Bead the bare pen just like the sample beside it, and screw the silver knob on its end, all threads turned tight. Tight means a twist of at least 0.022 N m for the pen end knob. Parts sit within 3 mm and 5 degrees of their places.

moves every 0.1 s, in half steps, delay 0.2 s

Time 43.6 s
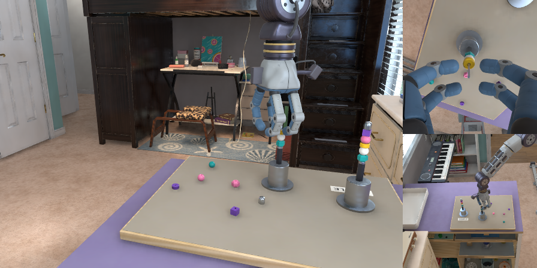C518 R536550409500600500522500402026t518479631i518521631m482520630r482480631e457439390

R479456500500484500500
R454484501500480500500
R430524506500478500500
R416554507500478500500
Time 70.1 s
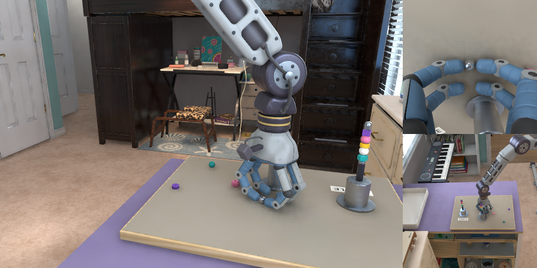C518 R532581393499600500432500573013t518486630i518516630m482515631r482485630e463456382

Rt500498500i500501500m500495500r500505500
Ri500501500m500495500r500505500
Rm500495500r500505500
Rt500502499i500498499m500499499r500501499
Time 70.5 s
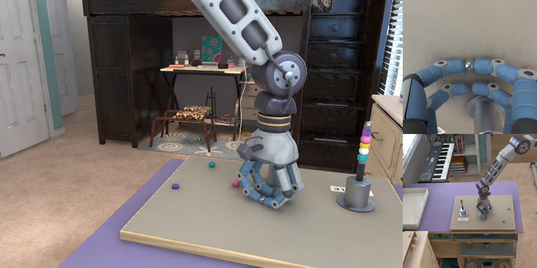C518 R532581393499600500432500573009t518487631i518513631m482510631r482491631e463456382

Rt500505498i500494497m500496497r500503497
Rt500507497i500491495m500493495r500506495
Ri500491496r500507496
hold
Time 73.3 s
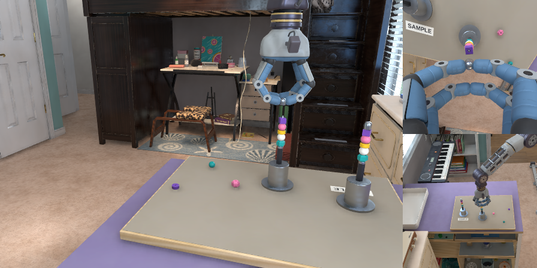C518 R540537417500600500400501502007t518488630i518511630m482506630r482494629e456439393

R500506488
R500508493
R501510497
R500512500
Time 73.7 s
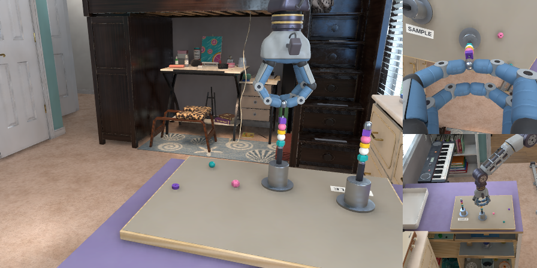C518 R540538415500600500400500503007t518488630i518511630m482506630r482494629e456439392

R500512500
R500512500
R500512500
R500512500
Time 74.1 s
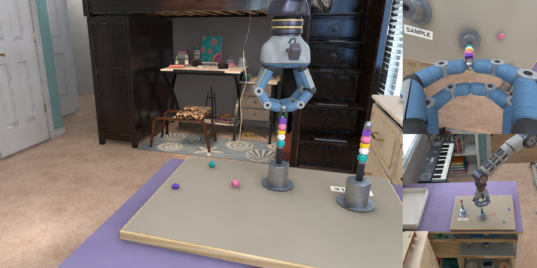C518 R540541415500600500400500503007t518488630i518511630m482506630r482494629e457440393

R500512500
R500512500
hold
hold
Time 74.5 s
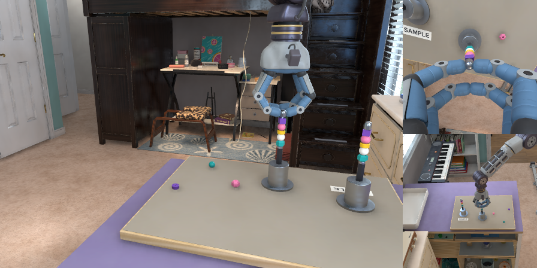C518 R540543415500600500400500503007t518488630i518511630m482506630r482494629e457441393

R508502498500546500500
R514502496500592500500
R517504493502616499500
R515502489502618499500
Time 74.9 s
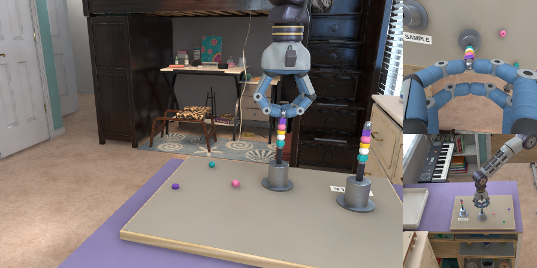C518 R541543415500600499402501522007t518488630i518511630m482506630r482494629e457442393

R512502486500620500500
R511502484500620500500
R508502482500618500500
R502502480502618499500
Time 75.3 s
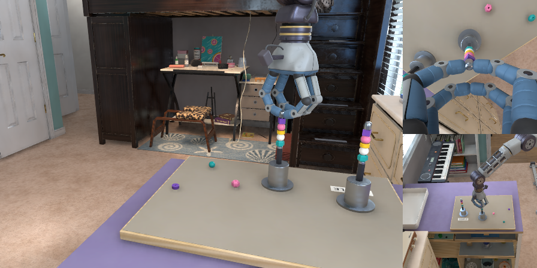C518 R544543412500600500459501591007t518488630i518511630m482506630r482494629e459446391

R499502482500618500500t500506496i500492497
R496502481499620498500
R493502483499620498500
R488502484500618500500
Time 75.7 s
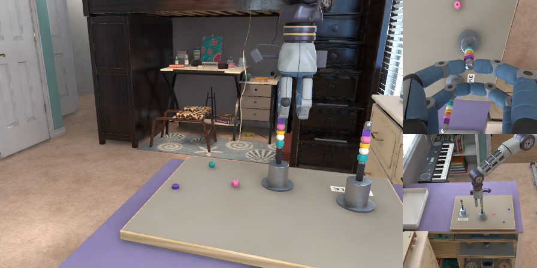C518 R545543409500600500530500596007t518488630i518512630m482506630r482494629e459446389

R486502488500618500500
R483502491500618500500
R480502493499620498500
R480502498500620500500
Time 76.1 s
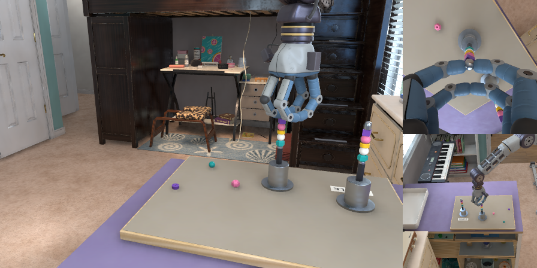C518 R542543406500600500590500543007t518489630i518512630m482506630r482494629e459442388

R480502502500618500500
R482502506500618500500
R483502510499618498500
R485502514500618500500
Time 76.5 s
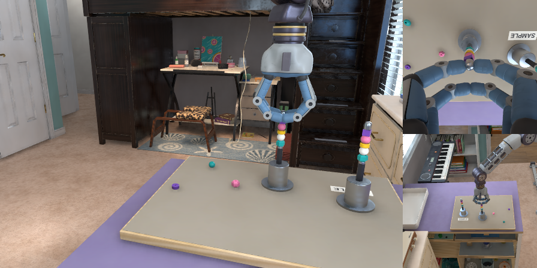C518 R538544405500600500593500462007t518489630i518512630m482506630r482494629e457437387

R489502516500618500500
R494502517500620500500
R495502519500620500500
R499502519500620500500
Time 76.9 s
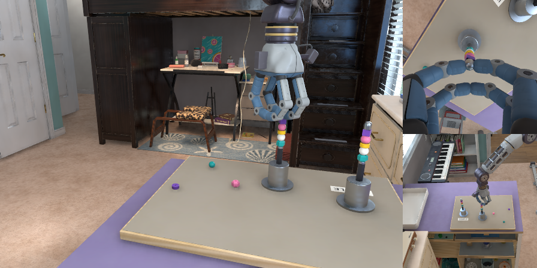C518 R536544408501600500535500406007t518489630i518512630m482506630r482494629e456434389

R504502519500618500500
R508502518500618500500
R512502516500618500500
R513502514500612500500
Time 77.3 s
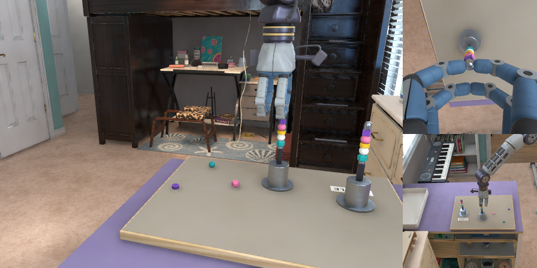C518 R536544412501600500445500416007t518489630i518512630m482506630r482494629e455436391

R510502508500574500500
Rt500505498
hold
hold
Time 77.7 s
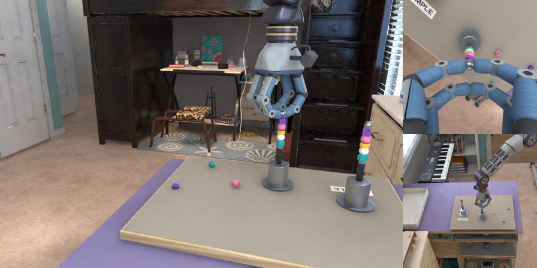C518 R538544414500600499411500455007t518489630i518512630m482506630r482494629e456438392

Rt500502499i500496498m500497498r500503498
Rt500500499i500499500m500499500r500501500
Rt500499500i500501500m500501500r500499500
hold
Rt500499500i500501500m500501500r500499500
Ri500501500m500501500r500499500
Rt500494500i500505500m500505500r500495500
Rt500493501i500507500m500508500r500491500
Rt500496500i500505500m500508500
Rt500500501i500501500
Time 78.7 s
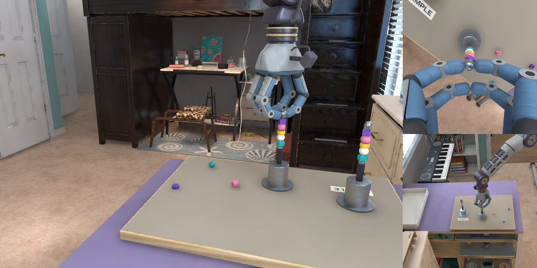C518 R538544414500600499411500455015t518484630i518515630m482510630r482491630e456439392

Rt500502500
Ri500498500
R496500498500476500500
R491500493500432500500
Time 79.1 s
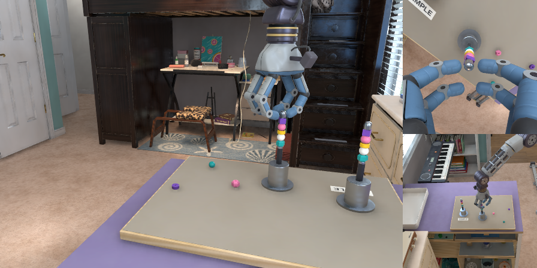C518 R538544414500600500411500455019t518483630i518518630m482516630r482484630e456439392

R487500486500394500500
R490500483500380500500
R492498482500380500500
R496498481500380500500
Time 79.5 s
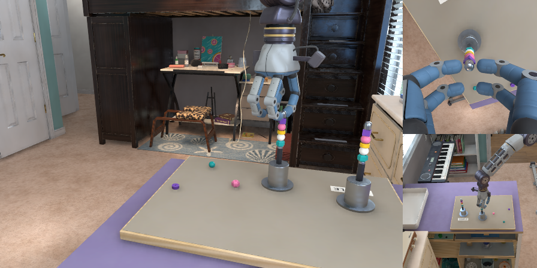C518 R536544412501600500444500417018t518483630i518517630m482517630r482484630e456437392

R501500481500378500500
R505500481498378501500
R508500482498380501500
R511498484501380502500
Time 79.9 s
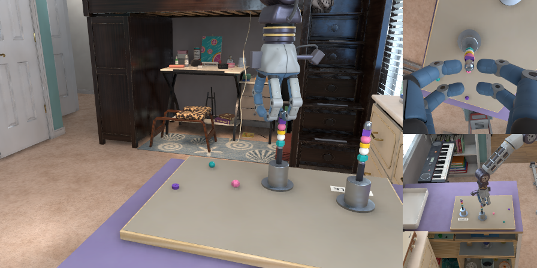C518 R536544408501600500535499406018t518483630i518517630m482517630r482484630e455434389

R515498486501380502500
R518500492500378500500
R519500496500378500500
R520500498500378500500
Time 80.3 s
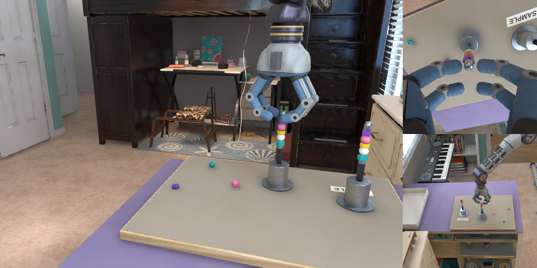C518 R538543405500600500588500453018t518483630i518517630m482517630r482484630e456436388

R520500502500380500500
R517500506498380501500
R518500510500380500500
R515500514500378500500
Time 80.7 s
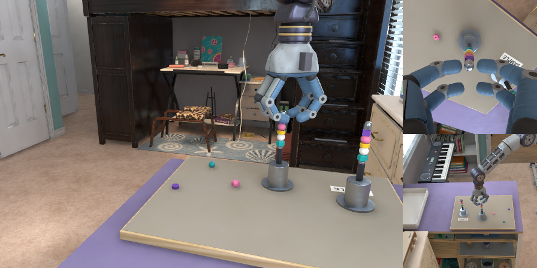C518 R542543405500600500589500545018t518483630i518517630m482517630r482484630e458441387

R512500516500378500500
R507498519500378500500
R502500520500380500500
R498502520500380500500
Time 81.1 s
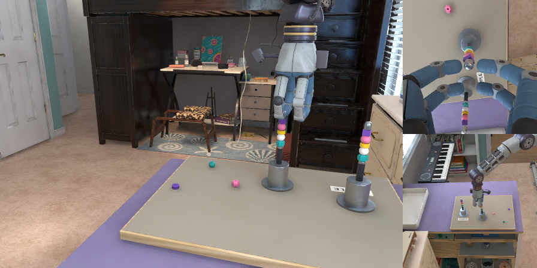C518 R545543408501600500536500593018t518483630i518517630m482517630r482484630e459445389

R495500519500380500500
R493500516500380500500
R489498513500378500500
R485498511500378500500
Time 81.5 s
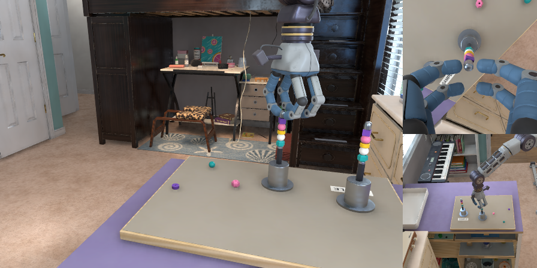C518 R544543412500600500445500584018t518483630i518517630m482517630r482484630e459446391

R483500510500380500500
R481500507500380500500
R483498503500404500500
R490500499498448501500
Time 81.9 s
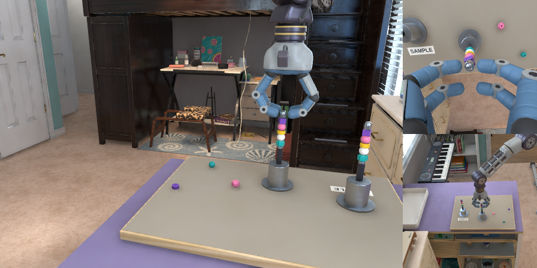C518 R541543414500600500403500525018t518483630i518517630m482517630r482484630e458443392

hold
hold
hold
Rt500502500i500498500m500499500r500501500
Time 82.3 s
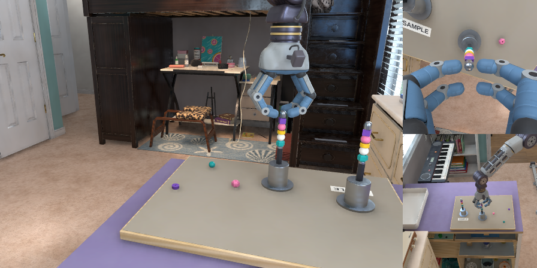C518 R540543414500600500400500492018t518483630i518517630m482517630r482484630e457441392

Rt500505500i500495500m500496500r500504500
hold
Rt500504500i500495500m500496500r500504500
Rt500501500i500498500m500495500r500504500
Rt500498500i500501500r500504501
Ri500501500m500496501r500504501
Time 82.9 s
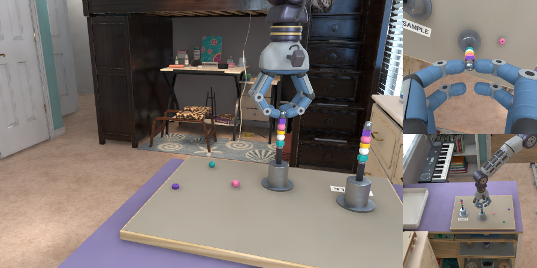C518 R540543414500600499400500492009t518487631i518513631m482513630r482488630e457441392

Rm500495500r500505500
Rm500495500r500505500
Rt500502500i500498499m500499499r500502499
Rt500505498i500494497m500496497r500504497
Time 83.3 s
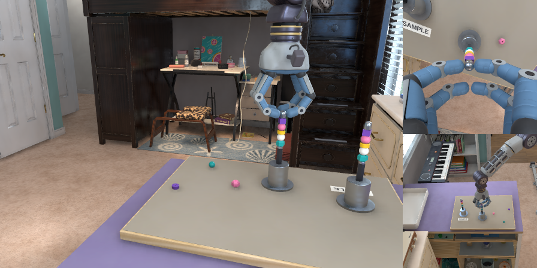C518 R540543414500600499400500492012t518485630i518514631m482508631r482492631e457441392

Rt500504500i500497499m500497499r500503499
Rt500501500i500499500m500499500r500501500
Rt500502499i500496498m500496498r500504498
Rt500504497i500493496m500493495r500508495
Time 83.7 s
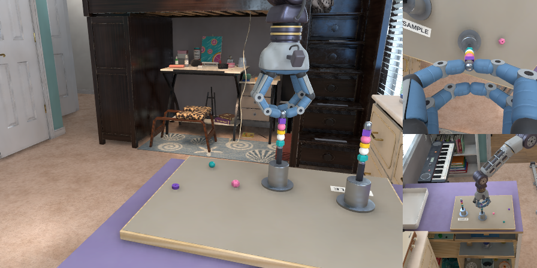C518 R540543414500600499400500492009t518488631i518512630m482507630r482494631e457441392

Rt500505497i500491495m500492495r500509495
R503500501502508499500t500506497m500492495
R507498500502546499500i500492496
R513500499500590500500
R516500495500616500500
R517500493500620500500
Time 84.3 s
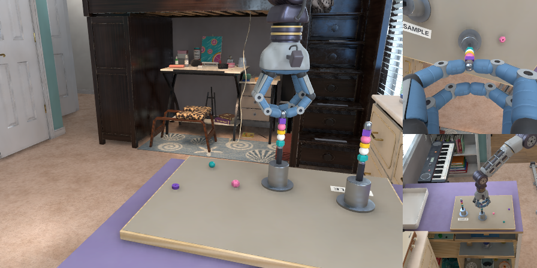C518 R541543414501600500401501512007t518488630i518512630m482506630r482495630e457442392

R515500489500620500500
R511502487500620500500
R509500483499622498500
R505500481499622498500
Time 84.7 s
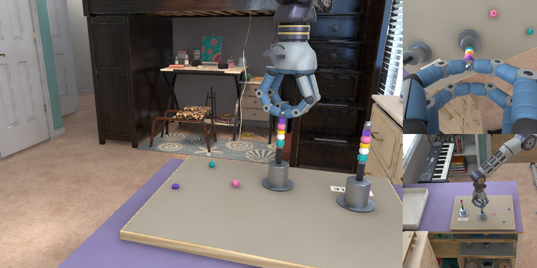C518 R543543413500600500434500575007t518488630i518512630m482506630r482495630e458445391

R501500481500622500500
R496500481502622499500
R494500485502620499500
R490500487500620500500
